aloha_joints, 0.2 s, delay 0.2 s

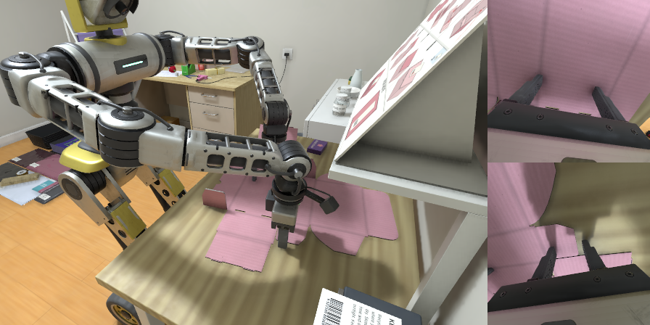R joints 80 14 -95 44 93 -76 25, 586 -127 15, -1 9 -100, 9 -99 -9, 50. L joints 91 18 -114 78 97 -64 -27, 492 67 15, 1 -5 -100, -100 -8 0, 96. Torso joints 345. Base. Camera 666 -560 473, -33 79 -52, 92 38 -1
[1.583, 0.308, -1.993, 1.364, 1.698, -1.120, -0.464, 0.87, 1.391, 0.240, -1.664, 0.773, 1.626, -1.318, 0.439, 0.45, 0.345, 0.000, 0.000, 0.000]

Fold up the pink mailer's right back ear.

[1.561, 0.311, -2.005, 1.367, 1.684, -1.093, -0.452, 0.87, 1.387, 0.207, -1.661, 0.764, 1.617, -1.317, 0.473, 0.45, 0.344, 0.000, 0.000, 0.000]
